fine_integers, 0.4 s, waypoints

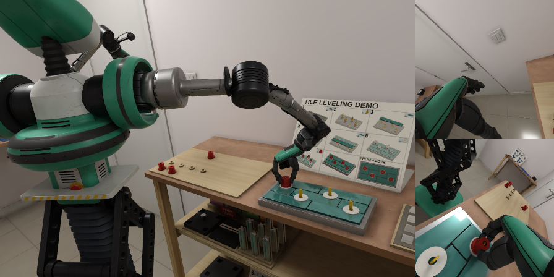R 224 -600 907, -1 1 -100, 26 97 1, 18, tips 14 30 124, 23 64 125, 4 60 124, -10 43 56, -22 42 51. L 548 61 1294, 0 0 -100, -100 0 0, 96, tips 15 12 123, 21 -106 124, 4 -106 125, -13 -107 122, -28 -104 102. Base. Camera -705 -555 1412, 92 21 -33, 18 -97 -13
22436,-60015,90662,-4079,-31080,-95,1754,1389,2957,12389,2255,6395,12533,443,6026,12440,-990,4263,5606,-2184,4202,5096,54832,6072,129435,22200,-22208,-6,9600,1509,1198,12309,2107,-10567,12423,400,-10621,12529,-1252,-10689,12155,-2811,-10439,10221,0,0,0

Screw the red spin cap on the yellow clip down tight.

22454,-59986,90568,-7180,-30547,20,310,2185,6543,10777,2025,4405,11808,488,4650,11817,-1002,4288,5598,-2125,4147,5101,54752,6069,129508,22217,-22206,-7,9600,1509,1198,12309,2107,-10567,12423,400,-10621,12529,-1252,-10689,12155,-2811,-10439,10221,17,16,13
